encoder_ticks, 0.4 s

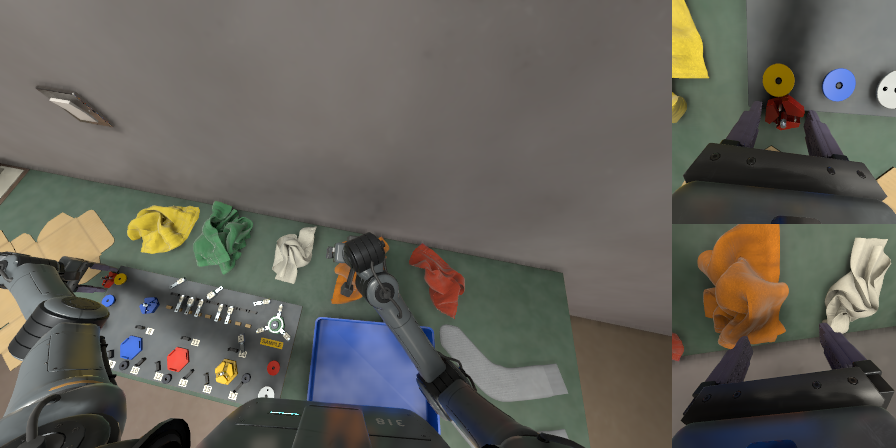R joints 2 4 -39 120 12 -105 29, 374 -18 141, 20 14 -97, -1 99 14, 94. L joints 27 45 61 27 15 -90 -9, 266 783 31, 1 -22 -97, -97 25 -7, 61. Torso joints 491. Base. Camera 216 4 798, 36 2 -93, 7 -100 0
2066,2093,1604,3417,2179,848,2376,94,2353,2555,2744,2359,2215,1029,1948,61,491,0,0,2048

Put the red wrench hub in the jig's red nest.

2066,2093,1604,3417,2179,848,2376,94,2353,2555,2744,2359,2217,1028,1946,38,491,0,0,2048
